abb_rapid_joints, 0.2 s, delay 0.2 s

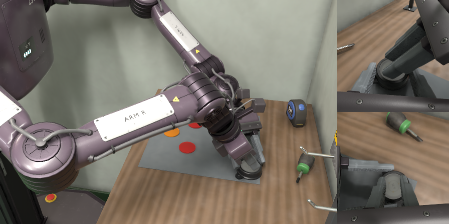R joints 66 31 -66 76 -59 -31 -85, 681 -106 837, 53 19 -83, 34 -94 0, 24. L joints 84 11 -127 56 12 23 -85, 676 -96 824, 31 -84 -45, -94 -34 0, 56. Torso joints 647. Camera 567 -732 1413, -11 81 -58, 99 13 -2
T_ROB_R: MoveAbsJ [66.4,30.6,-65.9,76.2,-58.9,-31.1,-84.8], vmax, fine, tool0;
T_ROB_R: g_MoveTo 23.5;
T_ROB_L: MoveAbsJ [84.1,11.5,-126.5,55.9,12.2,23.2,-84.7], vmax, fine, tool0;
T_ROB_L: g_MoveTo 55.6;
Set_torso [646.9];

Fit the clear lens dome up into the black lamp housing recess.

T_ROB_R: MoveAbsJ [67.3,30.6,-65.3,76.4,-60.6,-30.9,-83.9], vmax, fine, tool0;
T_ROB_L: MoveAbsJ [84.1,11.4,-126.5,55.7,12.1,23.3,-84.6], vmax, fine, tool0;
T_ROB_L: g_MoveTo 46.0;
